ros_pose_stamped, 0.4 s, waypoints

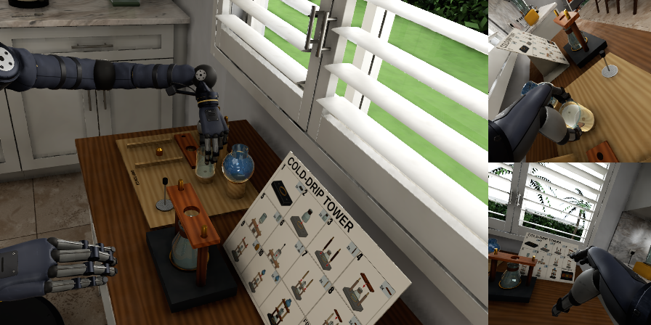R 579 -166 1040, 30 61 -73, 77 30 57, 96, tips 15 -12 123, 21 106 124, 4 106 125, -13 107 122, -28 104 102. L 530 488 860, 0 0 -100, -64 77 0, 52, tips 15 -13 124, 24 -81 125, 6 -81 125, -10 -40 65, -21 -39 59. Base. Camera 916 -548 1562, -21 81 -55, 94 31 10
right_pose: {position: {x: 0.5785, y: -0.1656, z: 1.0403}, orientation: {x: -0.463, y: -0.807, z: -0.365, w: 0.024}}
right_gripper: {position: 0.0960}
right_thumb: {thumb_x: 0.0150, thumb_y: -0.0120, thumb_z: 0.1231}
right_index: {index_x: 0.0211, index_y: 0.1057, index_z: 0.1242}
right_middle: {middle_x: 0.0040, middle_y: 0.1063, middle_z: 0.1253}
right_ring: {ring_x: -0.0125, ring_y: 0.1067, ring_z: 0.1216}
right_little: {little_x: -0.0281, little_y: 0.1044, little_z: 0.1022}
left_pose: {position: {x: 0.5298, y: 0.4882, z: 0.8603}, orientation: {x: 0.340, y: -0.940, z: -0.001, w: 0.000}}
left_gripper: {position: 0.0525}
left_thumb: {thumb_x: 0.0152, thumb_y: -0.0132, thumb_z: 0.1242}
left_index: {index_x: 0.0236, index_y: -0.0807, index_z: 0.1254}
left_middle: {middle_x: 0.0064, middle_y: -0.0806, middle_z: 0.1250}
left_ring: {ring_x: -0.0097, ring_y: -0.0400, ring_z: 0.0648}
left_little: {little_x: -0.0211, little_y: -0.0393, little_z: 0.0588}
base: {forward: 0.0000, left: 0.0000, turn_left: 0.000}

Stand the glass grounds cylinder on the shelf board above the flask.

right_pose: {position: {x: 0.5785, y: -0.1657, z: 1.0403}, orientation: {x: -0.463, y: -0.807, z: -0.365, w: 0.024}}
left_pose: {position: {x: 0.5291, y: 0.4881, z: 0.8661}, orientation: {x: 0.340, y: -0.940, z: -0.001, w: 0.000}}
left_gripper: {position: 0.0366}
left_thumb: {thumb_x: 0.0162, thumb_y: -0.0310, thumb_z: 0.1222}
left_index: {index_x: 0.0226, index_y: -0.0707, index_z: 0.1243}
left_middle: {middle_x: 0.0064, middle_y: -0.0721, middle_z: 0.1235}
left_ring: {ring_x: -0.0096, ring_y: -0.0399, ring_z: 0.0597}
left_little: {little_x: -0.0200, little_y: -0.0393, little_z: 0.0552}
base: {forward: -0.0001, left: 0.0000, turn_left: 0.000}
